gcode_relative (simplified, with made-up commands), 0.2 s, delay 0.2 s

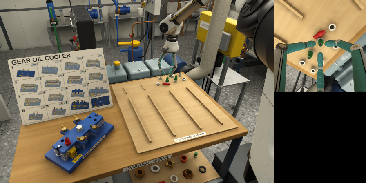R 176 -808 927, 0 0 -100, 55 -84 0, 28, tips 0 -20 199, 17 10 199, -18 10 200. Base. Camera 244 213 1483, 9 -82 -56, -99 -12 1

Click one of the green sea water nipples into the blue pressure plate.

G91 G1 X0.3 Y-0.2 Z-7.6
